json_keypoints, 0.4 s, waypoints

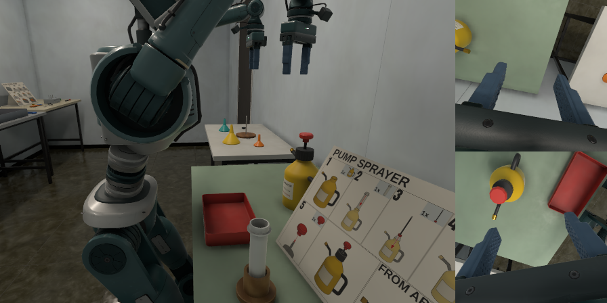R 436 19 451, 0 0 -100, -80 -60 0, 80. L 398 373 465, 0 0 -100, 0 100 0, 60. Base. Camera 132 -750 448, 14 95 -29, 99 -14 1
{"right": {"points": [436.5, 18.9, 571.4, 476.3, 48.7, 451.2, 396.1, -11.0, 451.5]}, "left": {"points": [398.0, 372.8, 585.4, 398.1, 412.7, 465.4, 398.1, 332.9, 465.4]}, "base": [0.0, 0.0, 0.000]}

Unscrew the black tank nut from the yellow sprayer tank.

{"right": {"points": [452.0, 27.3, 541.0, 500.3, 17.0, 420.8, 402.5, 38.0, 421.3]}, "left": {"points": [398.4, 372.9, 585.3, 398.4, 408.0, 465.3, 398.4, 337.7, 465.3]}, "base": [-0.1, 0.0, 0.000]}
